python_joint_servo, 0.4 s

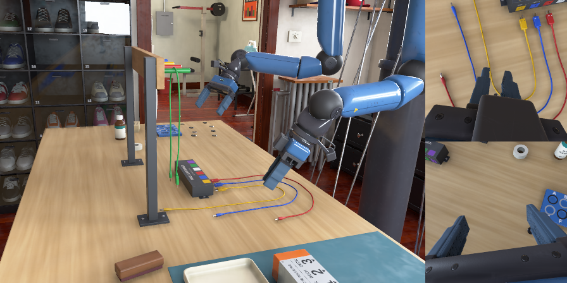R joints 27 -12 108 33 -69 116, 466 -285 131, 61 26 -75, 50 -86 11, 94. L joints 10 -10 97 18 -62 -38, 468 224 53, 46 -19 -87, -38 -92 0, 23. Torso joints 761. Base. Camera 877 984 407, -31 -91 -29, -95 31 3
right.servo_j([0.470, -0.214, 1.884, 0.574, -1.208, 2.026])
right.gripper.move(0.094)
left.servo_j([0.176, -0.172, 1.685, 0.309, -1.082, -0.655])
left.gripper.move(0.023)
torso.move(0.761)
base.move(0.000, 0.000, 0.000)

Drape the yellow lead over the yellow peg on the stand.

left.servo_j([0.178, -0.165, 1.644, 0.313, -1.050, -0.668])
